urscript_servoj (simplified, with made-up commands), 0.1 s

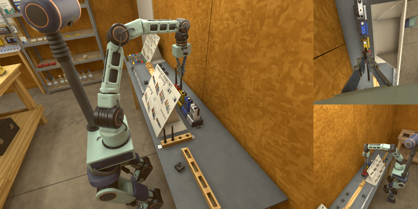R joints -58 31 -49 77 24 82 94, 501 242 1102, 0 1 -100, -99 -12 0, 8. Torso joints 330. Base. Camera 113 -617 1590, 19 77 -61, 95 -30 -9
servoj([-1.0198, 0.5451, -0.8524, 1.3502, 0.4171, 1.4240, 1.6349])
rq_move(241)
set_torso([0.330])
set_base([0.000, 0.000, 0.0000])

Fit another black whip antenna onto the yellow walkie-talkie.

servoj([-1.0817, 0.5906, -0.9736, 1.3528, 0.4889, 1.4476, 2.0968])
rq_move(255)
set_torso([0.329])
